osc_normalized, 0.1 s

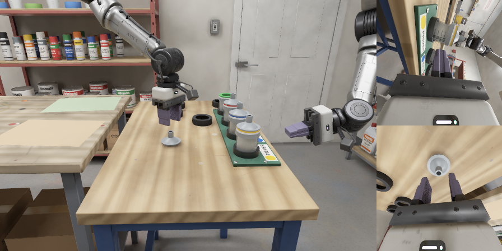R 149 -291 943, 0 0 -100, 80 -61 0, 40. L 237 54 932, 0 -97 -25, 0 -25 97, 0. Base. Camera 870 -251 1210, -93 2 -37, 2 100 0

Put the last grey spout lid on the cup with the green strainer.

[-0.001, 0.001, -0.063, 0.000, 0.000, 0.000, 0.15, 0.000, 0.000, 0.000, 0.000, 0.000, 0.000, 0.99, 0.000, 0.000, 0.000]
